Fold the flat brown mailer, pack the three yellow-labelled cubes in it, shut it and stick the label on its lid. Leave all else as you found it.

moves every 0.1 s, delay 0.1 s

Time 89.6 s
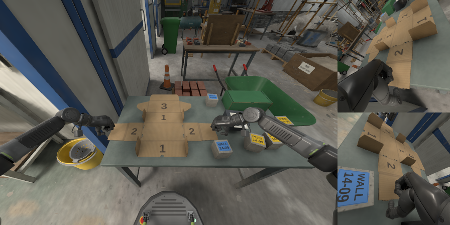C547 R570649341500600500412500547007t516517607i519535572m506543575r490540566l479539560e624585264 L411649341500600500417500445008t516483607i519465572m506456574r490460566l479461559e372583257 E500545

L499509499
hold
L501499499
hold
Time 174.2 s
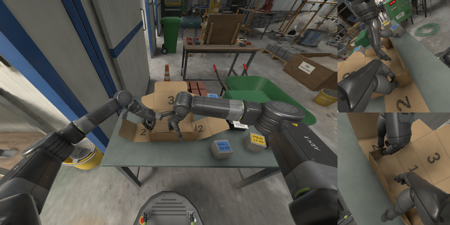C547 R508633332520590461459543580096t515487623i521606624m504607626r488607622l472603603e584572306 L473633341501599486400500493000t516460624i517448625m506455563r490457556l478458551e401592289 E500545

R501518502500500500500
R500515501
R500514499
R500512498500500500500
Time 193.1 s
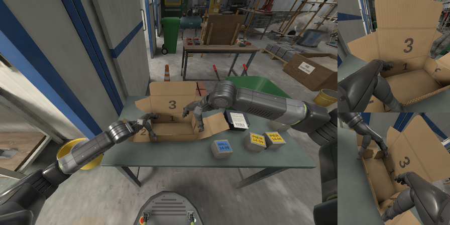C547 R537610337506599492434510574096t515488623i521606624m505607626r488607622l472603603e617562285 L483629342564576512503514401096t517530614i521394624m504393625r491391621l471394600e391608264 E500545

R557494500503489504500 L500508499505500500500t495499501
R557494500504489504500 L499507499505500500500t496498501r498502501l503502501
R557493500504489504500e525493456 L499507499505500500500t495498501
R557493500504489504500e520492460 L499507499505500499500t495498500
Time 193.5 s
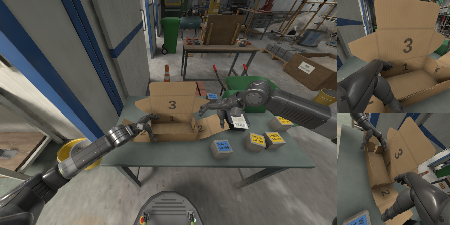C547 R557608337501600497424503565096t515488623i521606624m505607626r488607622l472603603e628561268 L483630342563576517503520402096t514529615i521394624m504393625r491391621l471394601e392610261 E500545

R558492501503489504500 L499507499505500499500t495499500l503502502
R556494500503489503500 L499507499505500500500t495499500
R556493500504488503500 L500507499505500500500t499500500r497502501l503503502
R553494500504489503500 L500506500504500500500t498500500l503501500
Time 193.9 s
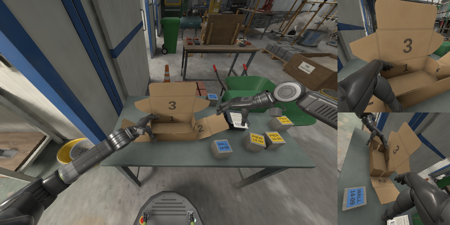C547 R582605337495600503414495551096t515488623i521606624m505607626r488607622l472603603e633559255 L483631341563574524503528404096t511528615i521394624m504393625r491391621l472395602e392612257 E500545

R535495501502493503500 L499505500t496500499r497503501l503501500
R514498501501497501500 Ll503501500
L499504501500501499500
Lt501501499
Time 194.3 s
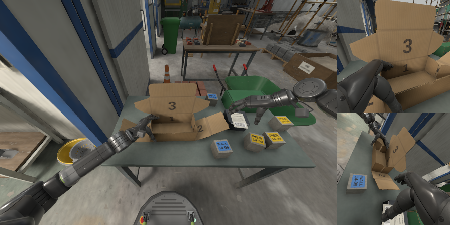C547 R588604337493600504412492547096t515488623i521606624m505607626r488607622l472603603e634559253 L482631341563574525503530405096t507528615i521394624m504393626r491392621l472397603e392613256 E500545

Lt503501499r497501501l503499499
Lt501500499l503498498
Lt504500500
Lt502500500l503498498
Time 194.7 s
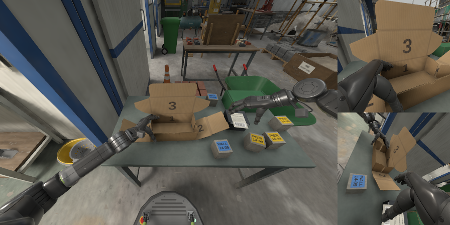C547 R588604337494600504412493548096t515488623i521606624m505607626r488607622l472603603e634559253 L482632342563573525502531405096t510529614i521394624m504393626r491392621l472397603e392613256 E500545

R498500501 Lt504500500r496501500l503497497
Ll503497497
R498500501 Ll503497497
R499500501 Ll503496496
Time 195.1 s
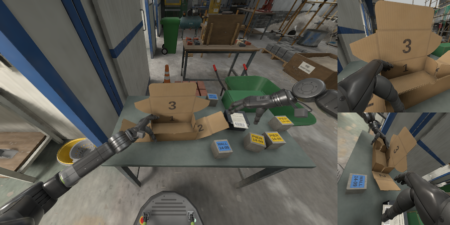C547 R588604337494600504412493548096t515488623i521606624m505607626r488607622l472603603e634559253 L483632342563573525502531405096t514529613i521394624m504393625r491391621l472396602e392613256 E500545

Lr496501501l503496496
Ll503495495
L499503500l503494495
Rt505503501i500502499 Ll502494494
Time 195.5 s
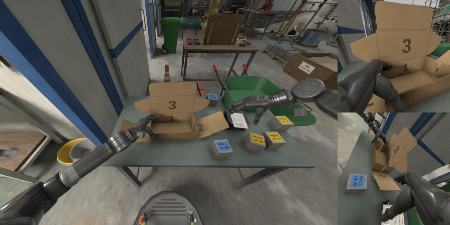C547 R588604337494600504412493548096t515488623i521606624m505607626r488607622l472603603e634559253 L483632341563573525502530405096t514529613i521394624m504393625r491390620l472393601e392613256 E500545

Rt534524502i501508497m499508499r500503499 Ll502493494
Rt557554489i503523487m500518495r499512496l498504497 Lr496504502l502494494
Rt551579469i505529480m500532487r497521490l494510493 Ll502493493
Rt513586454i504525479m500535480r496530481l490516487 Ll501494494
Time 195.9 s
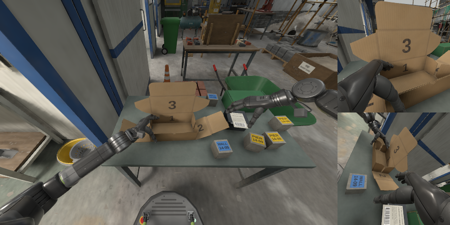C547 R588604337494600504412493548074t574539612i524628612m504627620r486620617l470606601e634559253 L482632341563573525503530405096t514529613i521394624m504393625r490390621l472389597e392613256 E500545

Rt485563463m500520487r496521485l490516485 Lr497505501l501495495
Rt479533480i501507493m500510492r498511491l494509490 Ll501497496
Rt487512494i501503497m500505495r499506493
Rt492504498m500505496l499503496 L499502501499500500500r498502501l501498497
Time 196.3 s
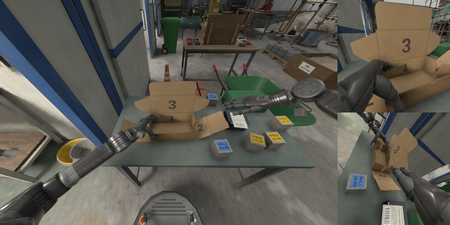C547 R588604337494600504412493548030t560602575i527643598m504651605r483642601l461619590e634559253 L482632341563573525503530405096t514529613i521394624m504393625r489392621l472387595e392613255 E500545

R507508502500499501500t496502499 Ll501498497
R522523504501496503500t495502500 L500503501r499502501l500499498
R536536506502495504500t498501500m500501499 Lt500500501l500499498
R541542507502494505500t499501500m500501498 L500504500l500499498
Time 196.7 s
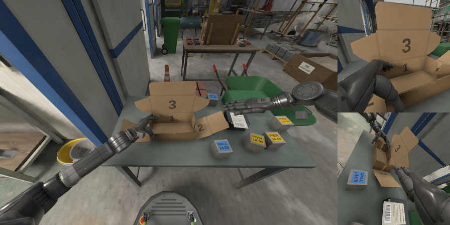C547 R595612339490599505411489544029t554604575i527643597m504654602r482644597l461619589e634561253 L483632342563573525503530405096t515529614i521394624m504393625r490392621l471387596e393614256 E500545

R537542506503495506500t501500500 Lr499502501l500499498
R528542505503496506500 L499505501l500499498
R518542504503497506500t501500500m500501498e493516514 Ll500500498
R506543503503498506500m500502497 Lr499502501
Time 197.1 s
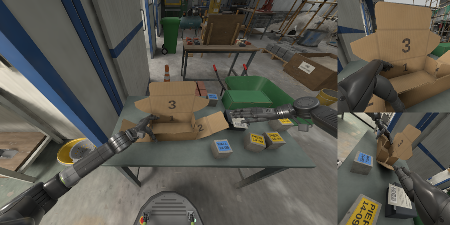C547 R607629341481598507410480538029t556604575i527643597m504652604r482644597l461620589e631567258 L482632342563573525503530405096t516529614i521394624m504393625r490392621l471386595e392614256 E500545

R497535502503499505500t501500500 Ll500499498
R487520500502500503500m500503497 Ll501502501
R482507500t499500500 Ll501504502
R479502499m500503496 Lr499501500l501505503
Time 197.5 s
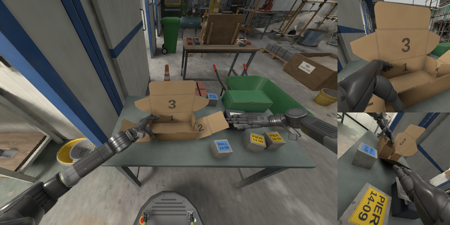C547 R603639341476597510411474537030t556604575i527643597m504654602r482644597l461620589e630572260 L482632342563573525503530405096t516529614i521394624m504393625r490393622l470387594e392613256 E500545

R481496500500499499500 Ll502505504
R482487501499497498500m500500499 L499503500r500499500l502505505
R484478503499496497500m500499501 Ll502506505
R483475504499495497500
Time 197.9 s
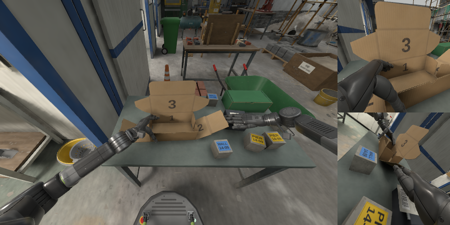C547 R596634341478597508409477534030t556604575i527643597m504654602r482644597l461620589e630570260 L482632342563573525503530405096t516529614i521394624m504393625r491392622l470388596e392614255 E500545

R483476504499495497500 Ll502506504
R481478504499494497500 Lr499499499l503507505
R480479503499494496500 Ll503507505
R479480503499495496500e498491509 Lr498498499
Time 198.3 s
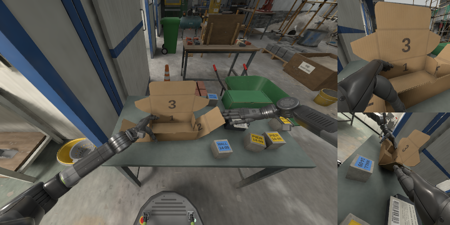C547 R589625343483598506405482527029t556604575i527643597m504653602r482644597l461620589e630568262 L482632342563573525503530405096t516529614i521394624m504393625r491393621l471390598e393614255 E500545

R478480503498495496500 Ll503507505
R477481504498495496500 Lt499500499l503509505
R476483504499494496500 Ll504511506
R475486504499495495500 Lt499500500r498498499
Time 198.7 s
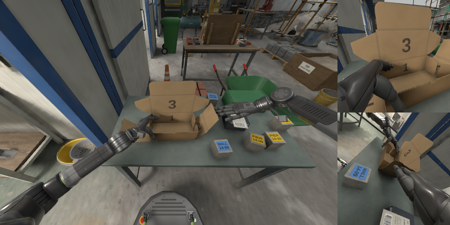C547 R581619344488599503403488520029t556604575i527643597m504653602r482644597l461620589e628565267 L482632342563573526503531405096t515529614i521394624m504393625r492392621l471393600e393614255 E500545

R474487503499495495500 Lr497497499l504510505
R473488503499495495500 Ll504510505
R472489504499494495500m501501499 Ll504510505
R472491505499494494500 Lt499499500
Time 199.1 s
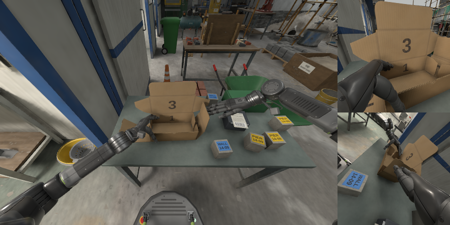C547 R572615345494600501401494514029t556604575i527643597m504653602r482644597l461620589e625564273 L482632342563573526503531405096t515529614i521394624m504393625r492391621l471395601e393614255 E500545

R471493505499493493500l499503497 Lr496498500
R471495505500493493500m500501499e486494521 Ll505508504
R471498505500493493500e484494523
R471502506500492491500m500501498l500502497e481495524 Ll505507503
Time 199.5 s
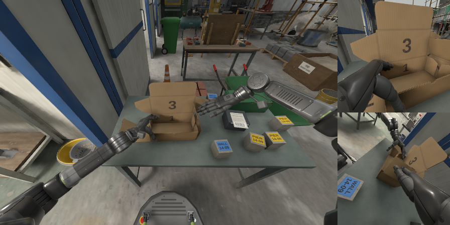C547 R562613347503600500400503505030t556604575i527643597m505654601r482644597l460623586e620562281 L483632342563573526503531405096t515528614i521394624m504393625r492391621l471396602e393614255 E500545

R477504505500493492500m500501498l500501498 Lr495499500l505509504
R488503503l501500500 Ll505508503
Rm500499501l500499501 Ll505507502
Ll505506502
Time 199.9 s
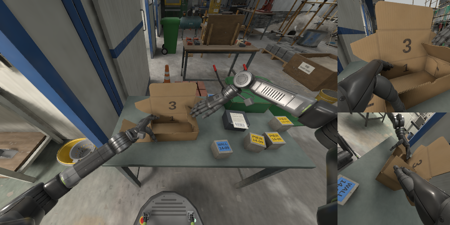C547 R556615348510599501401510499030t556604575i527643597m505655600r482644597l460623585e615562287 L483632342563573526503531405096t515528614i521394624m504393625r492391621l471397602e393614255 E500545

Lr494499500l505505501
Rm500498502 Lt500499501l506505502
Lr494500500l506505502
Rm500498502 Ll506504502
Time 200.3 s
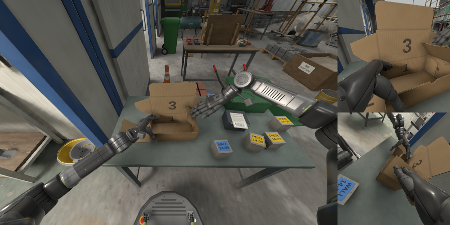C547 R556615348510600501400510499029t556604575i527643597m504653601r482644597l460622585e615562286 L483632342563573526503531405096t516528615i521394624m504393625r491390621l471396602e393614255 E500545

Rt501500500m500499501 Ll507504502
Rt514488507i499494507m500496505r500500501 Lr494501500l507504501
Rt522462524i497482517m500487511r501493508l501499502 Ll507504501
Rt508433540i495475521m499475517r503482515l504494508
Rt470414542i496476516m499467517r504475517l509487513 Lr493501501l507504501
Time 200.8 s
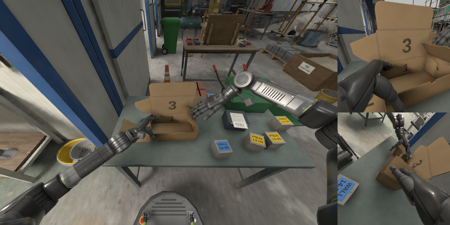C547 R556615348510600501400510499042t575580590i525631610m504644610r483640603l461622586e615562286 L483632342563573526503531405096t516528615i521394624m504393625r491391620l471395601e393614255 E500545

Rt441421525m500474511r504473515l509486513
Rt454452508i499488506m500484506r502482509l506492507 Lt499499500l508504501
R499499500t473477497m500486502r501489505l503496503
Rt489492497m500488501l502496503 Lr493502501
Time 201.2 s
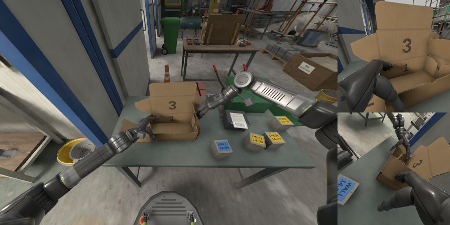C547 R556615348510599501401510499096t523493625i522609623m504611625r487610621l470608600e615562286 L483632342563573526503531405096t515527615i521394624m504393625r491390621l471395601e393614255 E500545

Rr500498500
hold
Rm500502500 Ll509503501
Rm500505500 Lr493503501
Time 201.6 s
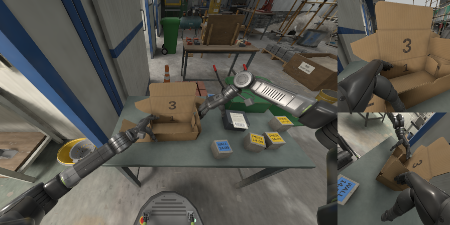C547 R556615348510599501401510499096t515488623i521606624m504601626r487607621l472604602e615562286 L482632342563573526503531405096t515527615i521394624m504393625r491390621l471395601e393614255 E500545

hold
Rm500504499
Rm500503499 Ll509502500
Rm500503499 Lt500499501
hold
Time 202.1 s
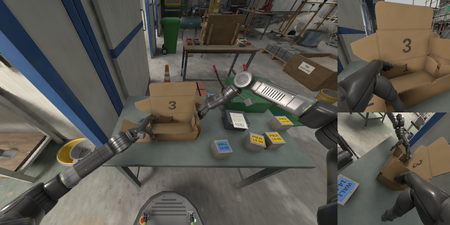C547 R556615348510599501401510499096t515488623i521606624m504607625r487607621l472604602e615562286 L483632342563573526503531405096t516527615i521394624m504393625r491391621l471395601e393614255 E500545

hold
Lr492503502l510502500
hold
Ll509501499
Ll509500499
Rm501500500
Lr492504501l509501499
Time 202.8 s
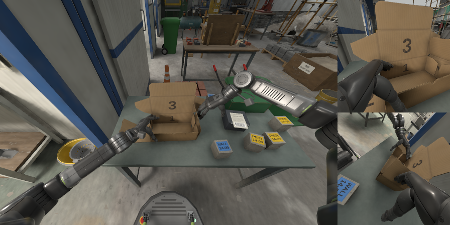C547 R556615348510599501401510499096t515488623i521606624m504607625r487607621l472604602e615562287 L483632342563573526503531405096t516526616i521394624m504393625r491390621l472394601e393614255 E500545

Lt499499500r492505501l510503500
Ll510504500
Ll510504500
Ll508499497
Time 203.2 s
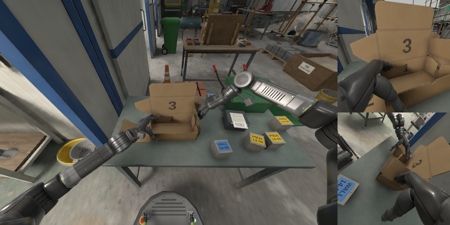C547 R556615348510599501401510499096t515488623i521606624m505607625r487607621l472604602e615562287 L483632342563573526503531405096t516525616i521394624m504393626r491394621l472397603e393614255 E500545

Rm499500500 Lr492501501l508498497
Lr492500501l508497496
Lr492500501l508497496
Ll507496495
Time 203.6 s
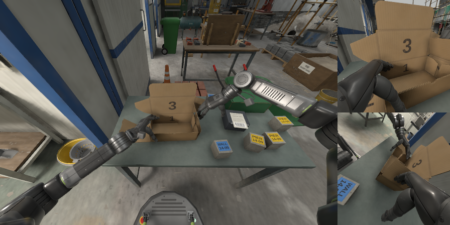C547 R556615348510599501401510499096t515488623i521606624m504607625r487607621l472604602e615562287 L483632342563573526503531405096t515526616i521394624m504393625r491392621l472396602e393614255 E500545

Ll508499497
Rt500506502i500495501m500498500r500498500l500499501 Lt500501500r492502501l506495494
R497501501499500503500t500514502i500489501m500492500r500492500l500495503 Lt495501499l507497496
R494502501499500506500t500517501i500486500m500488500r500487500l500492504 Lt495501499l505493493
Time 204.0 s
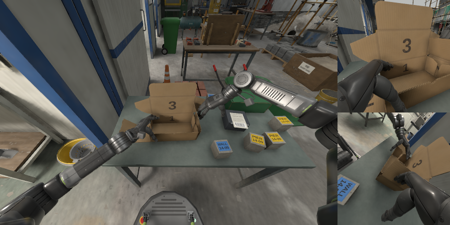C547 R556615348510600501400510499096t515491624i521602625m504605625r487605621l472603603e615562287 L483632342563573526503531405096t516526616i521394624m504393625r491390621l472394601e393614255 E500545

R492503501499499509500i500488500m500488500r500487500l500492504 Lr492504501l506495495
R492503501500499510500t500510500i500488500m500488500r500487500l500492504 Ll506495494
R492503502500499511500t500507500i500494500m500488500r500487500l501492503 Ll505494494
R491503501500499511500t500506500i500495500m500494500r500495500l501490502 Lt502500500r493505502l505494493
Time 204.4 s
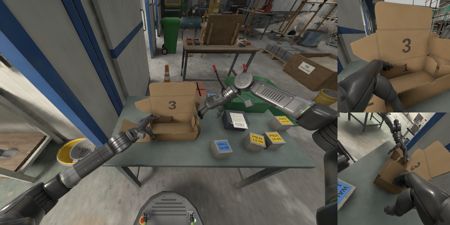C547 R552616349496600500400496498060t515510624i521584625m504586625r488586621l472591609e615566286 L483632342563573526503531405096t512527615i521394624m504393625r490389620l471392599e393614255 E500545

R491503501500499510500i500496500m500495500r500495500l500494501 Ll504493493
R491503501500499510500t500504500m500499500l500495500 Lt499500500r494506502l503494494
R491503501500499510500t501513499i500493500m500497500 Lr495506502l503495494
R492504501499499510500t501521497i499489499m500495499 Lt498499500l503497496
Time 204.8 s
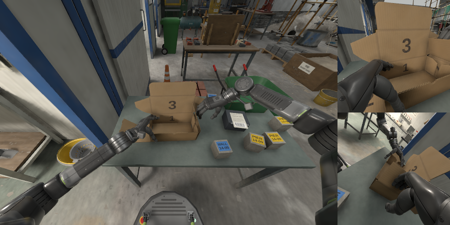C547 R549617349483599499401483497051t515514624i521580625m504581625r488581621l473583610e615570285 L483632342563573526503531405096t513527615i521394624m504393625r488390620l472387596e393614255 E500545

R491504501499500511500t500496500i500501500m500499500 Lr496506502l502497496
R490504501499500511500t499489501 Lr497506502l502498497
R486506501500500513500m500503501e496512500 Ll502498497
R482508500500500514500 Lr498505502l502499498
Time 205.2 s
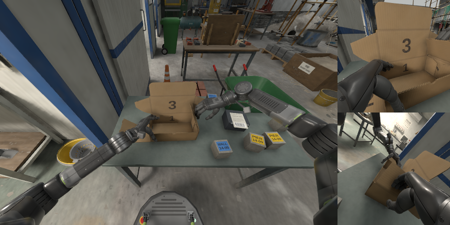C547 R545619349469595498405469496048t515516624i521579625m504579625r488581621l473583609e614575285 L483632342563573526503531405096t512526615i521394624m504393625r488391621l472387596e393614255 E500545

R479512499500500510500i500501500 Ll501499498
R478514499 Ll501499498
R481517499i500503500 Lr498504502l501499498
R485519499500500497500i500501500m500502500 Ll501499498
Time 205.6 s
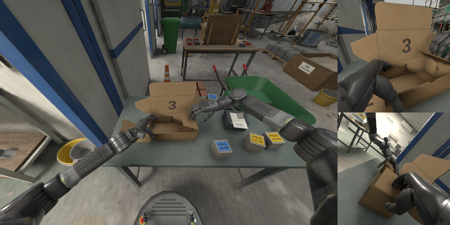C547 R536624349458591498409458496051t515514624i521580625m504579625r488581621l473583609e611580286 L483632342563573526503531405096t512526615i521394624m504393625r489392621l472387596e393614255 E500545

R490518500500500492500 Lt499499501r498504502l501499498
R493515500501500487500 Lr498504502l501499498
R495513501501500484500 Ll500499498
R496512501501500483500 Lt497500500r499503501l500499498
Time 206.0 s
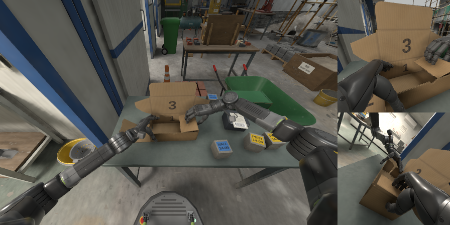C547 R534630349469595499405469496053t515513624i521581625m504581625r488581621l473583609e608579289 L483632342563573526503531405096t513526616i521394624m504393625r490392622l472388597e393614255 E500545

R495513501500500483500m500500501e492486513 Ll500499498
R495512500500500484500 Lt499500500l500499498
R496509500500500488500i500499500 Lt503500500l500499498
Rm500499500 Lt498499500r498501500l500500499
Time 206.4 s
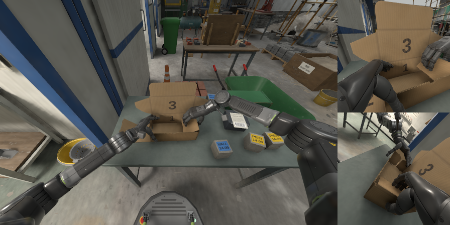C547 R533635349490600499401490496053t515513624i521581625m504582626r488581621l473583609e605575293 L483632342563573525503531405096t513526616i521394624m504393625r490393622l472388597e393614255 E500545

Ll500500499
Lt498499500l499500499
Rm500498499 Lt498499500r498500500l499500498
hold
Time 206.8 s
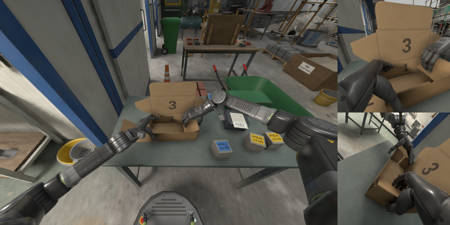C547 R533636349493600499400493496053t515513624i521580625m504581626r488581621l473583609e605574293 L483632342563573525503530405096t512525616i521394624m504393625r490393621l471388597e393614255 E500545

R500500500 Lt499500500r499500500l500500499
Rt501501500 Lt499500500r499500500l500500499
Rm500499500 Lt500499500l501501501
Rt500502500r500499500 Lt498499500l502502502
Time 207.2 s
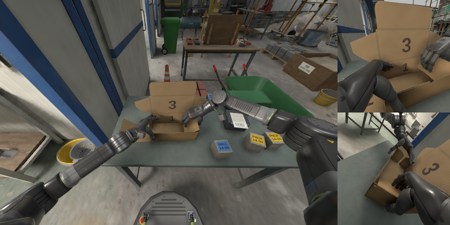C547 R533636349493600499400493496053t515513624i521580625m504580625r488581621l473583609e605574293 L483633341563573525503530405096t513525616i521394624m504393625r490391621l470387595e393614255 E500545

R502505499t500508499i500496500m500498500r500494500l500495500
R505512499500500501500 Lt502500501l502503503
R506517499499500502500t500508500i500495500m500497500l500495500 Ll503504503
R505516499498500502500t500507500i500495500m500497500r500497500l500496500 Lt497499500l503504503
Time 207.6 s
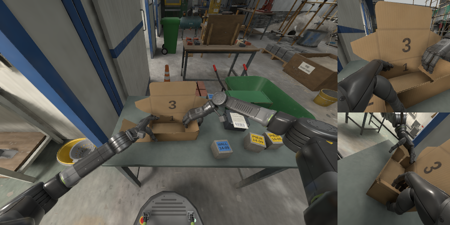C547 R534639349492600499400492496043t515520624i521577625m504578625r488575621l473577609e605577292 L483632342563573525503530405096t516525617i521394624m504393625r490391621l470388596e393614255 E500545

R503515499497500501500m500497500r500496500l500496500 Lt496499500r499500501l503504503
R503513500497500501500t500504500i500496500m500496500r500495500l500496500 Lt495499500l503505504
R502510500497499501500t501505499i500495499m500496499r500499500l500496500 Ll503505504
R502505500t501507498i500494499m500496499r500499500 Lt498499500r499501500l504507505
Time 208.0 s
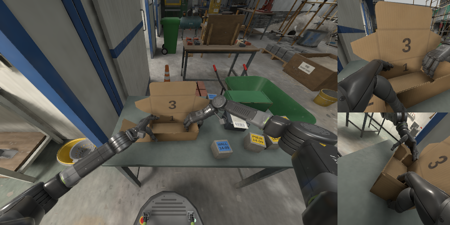C547 R535644348490599495401489496034t515524624i521573625m504574625r487573622l473572610e603580293 L483632342563573525503530405096t514524617i521394624m504393625r491391621l471389597e393614256 E500545

R501502500t500508498i500494499m500496499r500498500l500497500 Lt501500500l504507505
Ri500494499m500497500 Lt497500500l504507505
Rt500508499i500494499m500497500r500497499 Lt498500500l504507504
Rt500509498i499493499m500497500 Lt495499500l504507504
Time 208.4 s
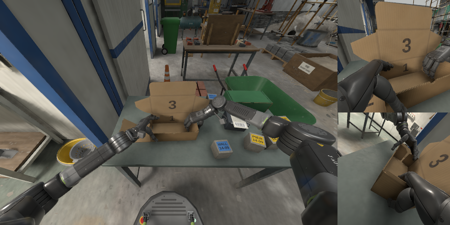C547 R535645348490599494401489495030t515526623i521571625m504572625r487571621l472569610e603580293 L483632342563573525503530405096t516524617i521394624m504393626r491392621l472391599e393614256 E500545

Rt500504501i500494501m500493501r500493500 Lt496499500
Rt501514500i501494501m500490499r499494502 Lt495499500l505508504
Rt500514500m500488495 Lt496499500r497500500l505509504
Rm500491495r499498500 Lt497499500l505510505
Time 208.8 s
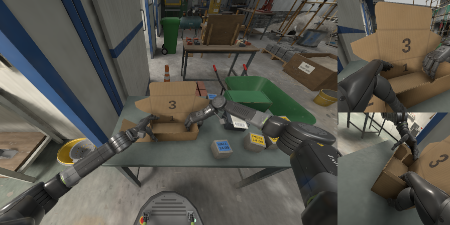C547 R536645349490599494401490495024t515528626i522567626m504566625r487567623l472569610e603580293 L483632342563574525503530405096t515524617i521394624m504393626r492392621l472392600e393614256 E500545

Ri500496500 Lt496499500r497499500l506510504
Rm501494497 Lt497499500l506510505
Ri500496500m501495498r500498500 Lt496499500
Rt501513497i500496500r500497500 Lt497499500r496500499l506510504
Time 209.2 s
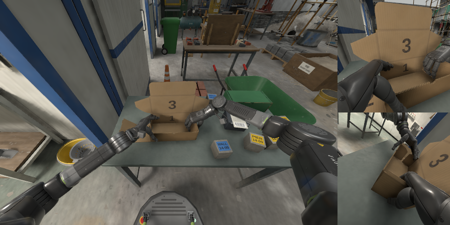C547 R536645349490599494401490495022t515529626i522566627m504565624r486566623l472569610e603580293 L483632342563574526503530405096t514523617i521394624m504393625r492391621l472394601e393614256 E500545

Lt496499500
Lt497499500
Lt496499500r496499500l507509504
Lt497499500l506508504
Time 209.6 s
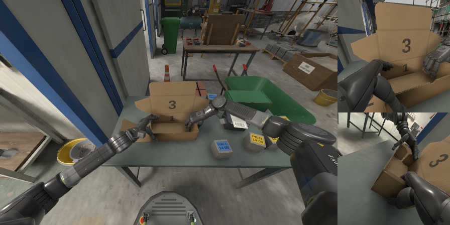C547 R536645349490599494401490495021t515529626i522565627m504565623r486565623l472569610e603580293 L483632342563574526503531405096t514523617i521394624m504393625r492391620l472395601e393614256 E500545

Lt496499500r495499501
Lt497499500
hold
Rt501516496i499494498m499493501r502493499 Lt500501500
Rt503526492i499487496m500488495r502488495 Lt500501500r495502501
